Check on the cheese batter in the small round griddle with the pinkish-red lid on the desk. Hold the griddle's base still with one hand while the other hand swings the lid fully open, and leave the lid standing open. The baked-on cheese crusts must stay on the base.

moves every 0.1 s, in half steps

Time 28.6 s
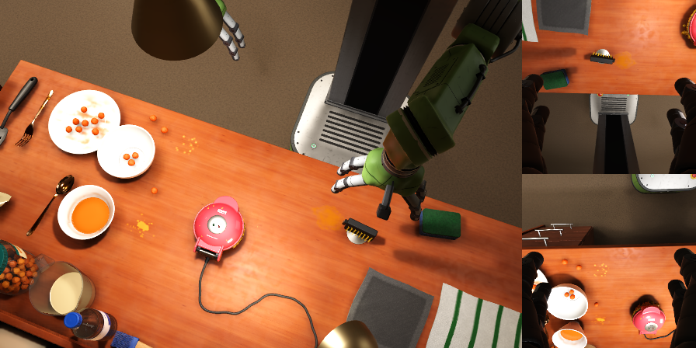C569 R469727420500600500593500464126t518426647i518574647m482574647r482426647e529692459 L552706319500600500407500536126t518574647i518426647m482426647r482574647e595663380

R502498501 L503498502t500499500i500501500m500501500r500499500
R504502493496496503500t500506500i500494500m500494500r500506500 L501504498496500503500t500495500i500505500m500505500r500495500
R507506479494488506500t500512500i500489500m500489500r500511500 L496512491490500506500i500505500m500505500r500495500
R510510465490480510500t500511500i500489500m500489500r500511500 L492518482483500509500t500497500i500501500m500501500r500499500
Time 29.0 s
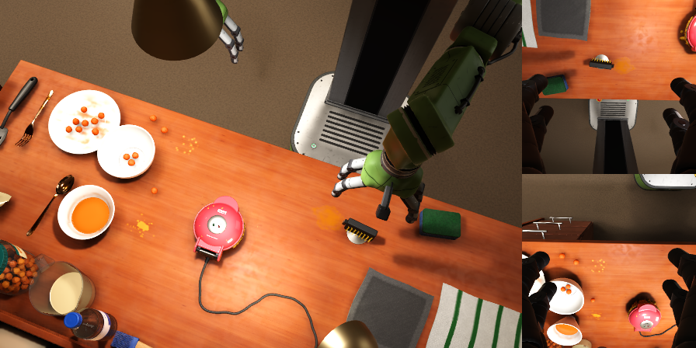C569 R469728416497600497595502470114t518435647i518565647m482565647r482435647e529694459 L551708317497600495407499536123t518569647i518431647m482431647r482569647e596665380

R511512456488474514500t500509499i500490499m500490499r500511499e507538499 L490522474477500512500t500492502i500512503m500512503r500488503e503524504
R510512449486472517500t500506500i500489500m500489500r500511500 L487520470474500513500t500499500i500501500m500501500r500499500
R510510446486472517500t500505500i500489500m500489500r500511500 L486516472473500515500t500495501i500510502m500510502r500490502
R510508446485472519500t500505500i500488500m500488500r500512500 L486510472473500515500t500489502i500519502m500519502r500481502
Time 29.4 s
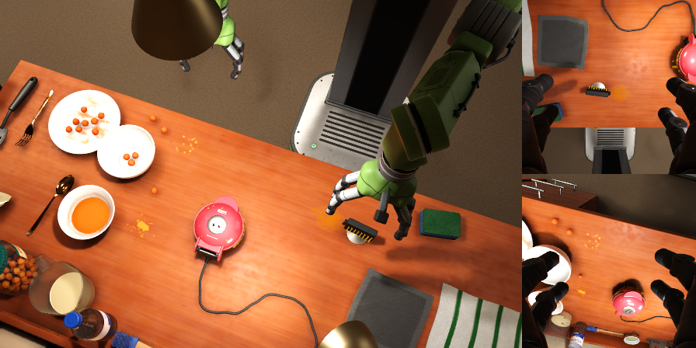C569 R470731404487598486599512490093t518443647i518552647m482552647r482448647e531703459 L547712310488597477407497536111t518565648i518438648m482438648r482562648e598673384

R509508448487472520500t500507500i500489500m500489500r500511500 L486506472473500515500t500502499i500496498m500496498r500504498
R509506448487472520500t500508500i500489500m500489500r500511500 L486504472474500513500
R508502449486474522500t500508500i500488500m500488500r500512500 L486500472474500513500i500486497m500486497r500514497
R508500449487474523500t500509500i500488500m500488500r500512500 L486496472472500514500
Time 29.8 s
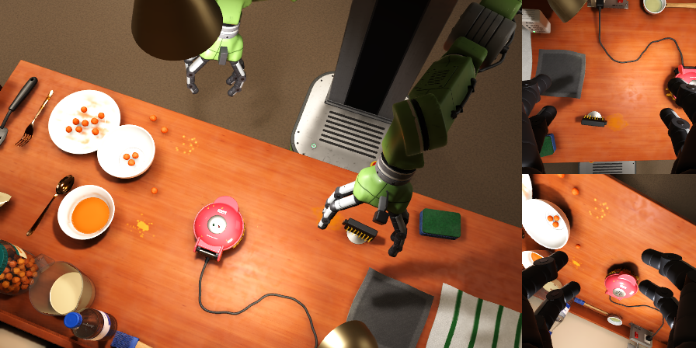C569 R471732392476593473596528509070t518453647i518539647m482539647r482462647e533710459 L543712302479589459407495537118t518567647i518433647m482433647r482567647e600682387

R509498448489474524500t500509500i500488500m500488500r500512500 L488494473472500514500
R508496449488476525500t500509500i500495500m500495500r500505500 L489490475474500513500
R509494450490476526500t500510500i500495500m500495500r500505500 L488488477474500513500
R511492451492476527500t500512500i500496500m500496500r500503500 L489486478473500515500
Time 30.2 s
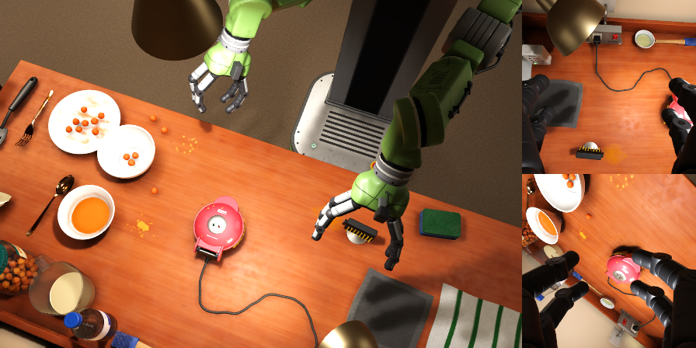C569 R473731380465585461586546523050t518465647i518530647m482530647r482470647e535714460 L540710296470576443408493538120t518568646i518432647m482432647r482568647e601688390

R511492451492478527500t500504499i500491498m500491498r500509498 L490484481473500515500
R512490454492478527500t500514497i500476493m500476493r500524493 L494480483474500513500
R514488455492478527500t500503500i500501500m500501500r500499500 L494480485474500513500
R515488456493478528500t500509499i500494499m500494499r500506499 L495478488473500515500
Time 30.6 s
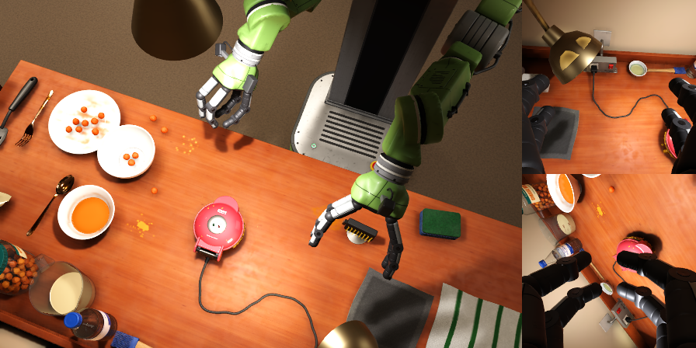C569 R475729369456574450569564533028t518475646i518519645m482519645r482481645e536716461 L538706292463561429409491539120t518568646i518432647m482432647r482568647e604694393

R515488456495480529500t500497501i500512503m500512503r500488503 L496478491473500515500
R517486457497480530500t500497501 L498478495474500513500
R520486461497480530500 L499476497474500513500
R519488465498482529500 L500480500475500511500
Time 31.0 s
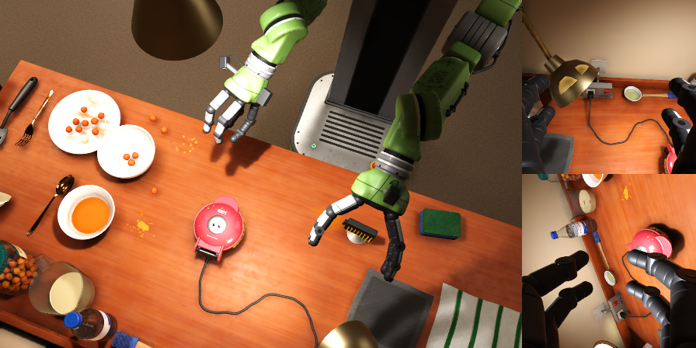C569 R478726359448562442547578541038t518473647i518527646m482527646r482473646e537718461 L537700290458542420410489541120t518568646i518432647m482432647r482568647e606700397

R517490473498486524500 L503482504481500510500
R511492483498492515500 L503488504487500507500
R506496494
hold
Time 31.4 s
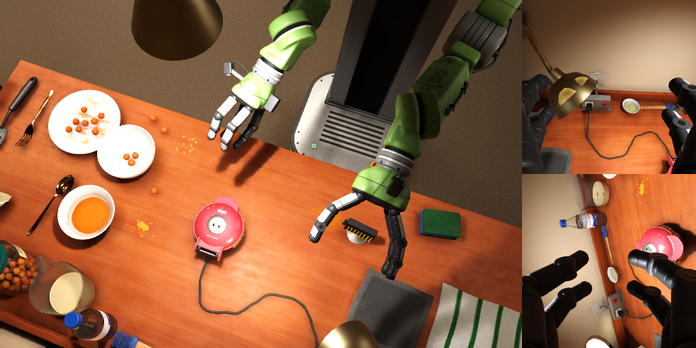C569 R480725356446557439538582543039t518472647i518527646m482527646r482473646e538718462 L537698290457534417410489542120t518568646i518432647m482432647r482568647e608703400

hold
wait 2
R503498504 L504498505
R503496504
hold
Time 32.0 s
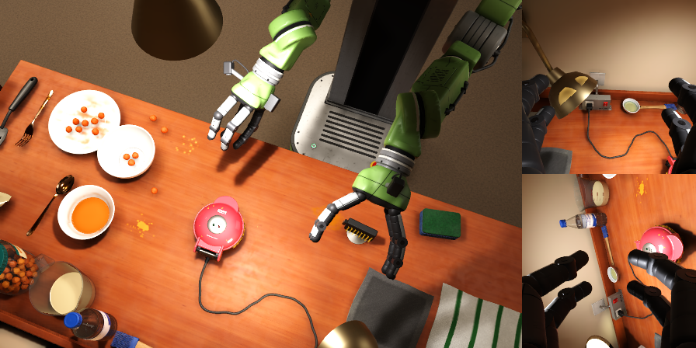C569 R480725356446557438538582543039t518472647i518527646m482527646r482473646e538718462 L537698290457534417410489542120t518568646i518432647m482432647r482568647e608703400

R501498503 L502496501
hold
hold
L502498501
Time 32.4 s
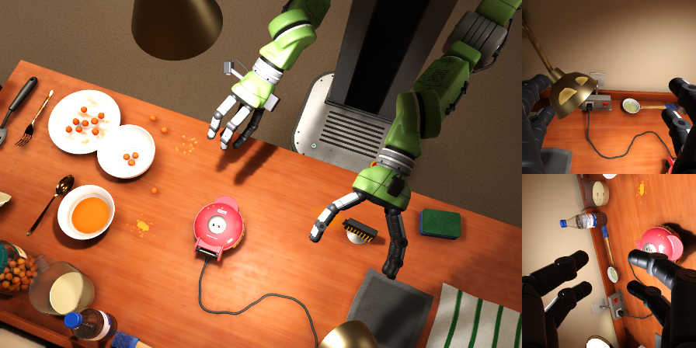C569 R480725356446557438538582543039t518472647i518527646m482527646r482473646e538718462 L537698290457534417410489542120t518568646i518432647m482432647r482568647e608703400

L504492497496498503500
L506482490491496504500
L506472481484492507500
L505460475479490509500
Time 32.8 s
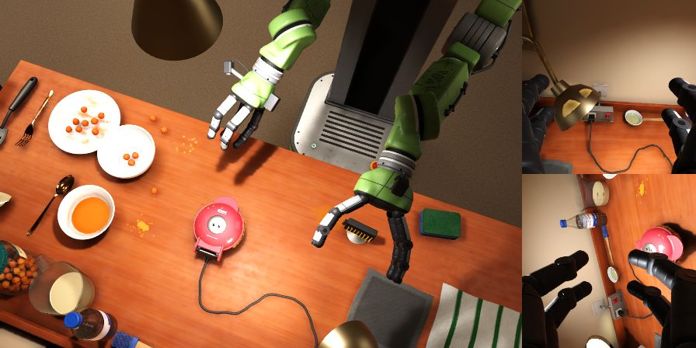C569 R480725356446557438538582543039t518472647i518527646m482527646r482473646e538718462 L538694287459525412409489539120t518568646i518432647m482432647r482568647e608703400

L503448474475492511500
L500436475469494515500e491496491
L493426480463496518500e490496490
L480420491458502518500e488496489
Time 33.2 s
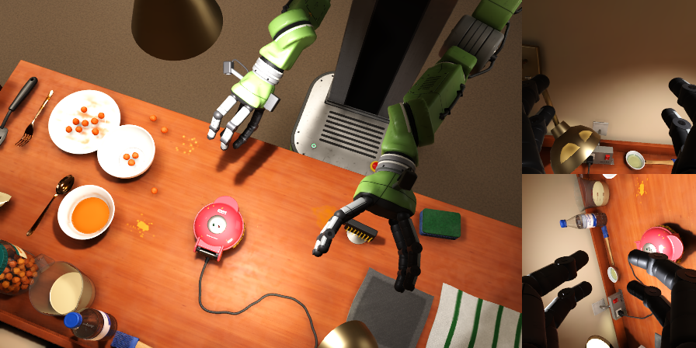C569 R480725356446557439538582543039t518472647i518527646m482527646r482473646e538718462 L536678281461499408409488539120t518568646i518432647m482432647r482568647e606703397

L469418503457510515500e489496487
L454418518456520514500e488494484
L435428535457532511500e488494484
L419446551461542504500
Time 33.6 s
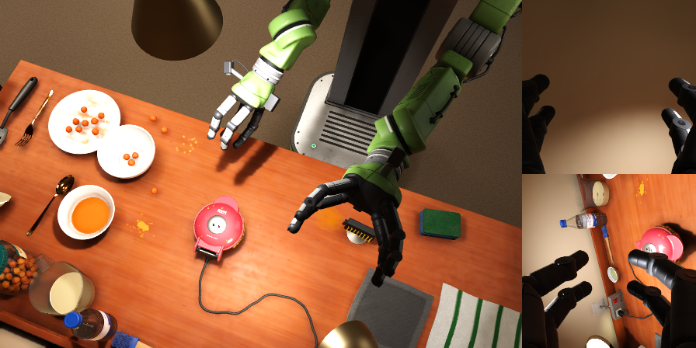C569 R480725356446557438538582543039t518472647i518527646m482527646r482473646e538718462 L524661286447468422418495557120t518568646i518432647m482432647r482568647e603702395

L409466564467548498500e486494483
Re499500497 L401492575475554488500e484496480
L397522582483558477500e484494480
Re499498497 L402550585491560467500e485490478
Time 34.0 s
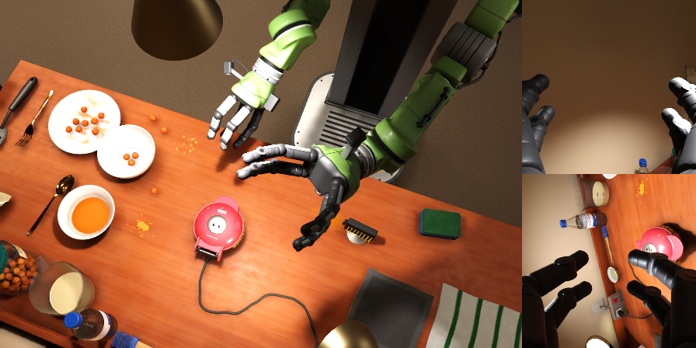C569 R480725356446557439538582543039t518472647i518527646m482527646r482473646e538719462 L501662303418465455448514584120t518568646i518432647m482432647r482568647e600700391

L414574580498556458500
L432594572505550450500
L453610563509544443500
L474620552513536439500
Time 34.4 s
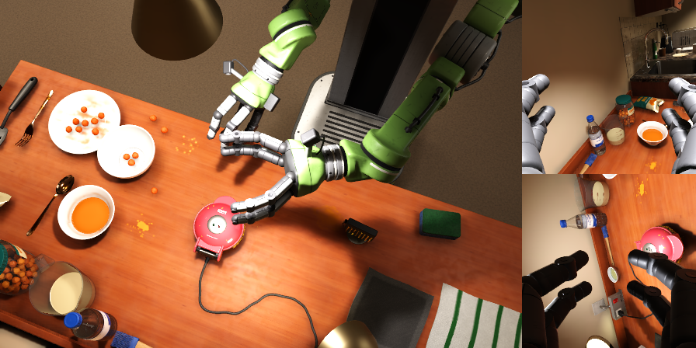C569 R480725356446557438538582543039t518472647i518527646m482527646r482473646e538718462 L487685319401501487487522597120t518568646i518432647m482432647r482568647e597695388

L495618538515526440500
L512612527517516441500
L525600516516510443500
L534588510513506448500
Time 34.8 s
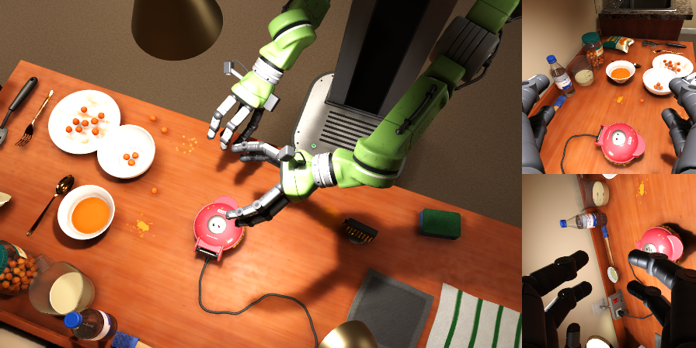C569 R480725356446557438538582543039t518472647i518527646m482527646r482473646e538718462 L490710324410543500506511599120t518568646i518432647m482432647r482568647e595688385

L537572504511502456500
L535554503509498464500
L530536500506498473500
L520524502503498483500
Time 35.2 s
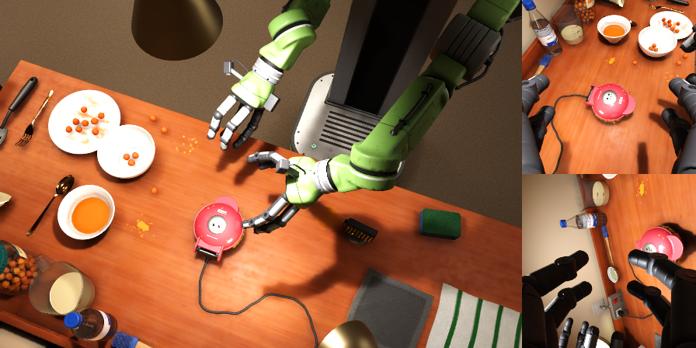C569 R480725356446557438538582543039t518472647i518527646m482527646r482473646e538718462 L497722324423564503507504600120t518568646i518432647m482432647r482568647e593684383

L511510501500498491500
L503500502
hold
hold
R502502501 L502500501
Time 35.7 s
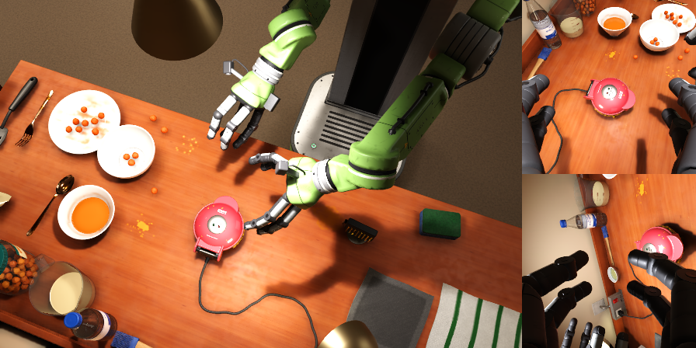C569 R480725356446557438538582543039t518472647i518527646m482527646r482473646e538718462 L497723324424566502506504600120t518568646i518432647m482432647r482568647e593684383

R502508501e499510497 L502508501e497508496
R503518502e499522497 L503520502e497520496
R503530502e499534497 L503530502e499530497
R502538501e499538497 L502538501e497538496
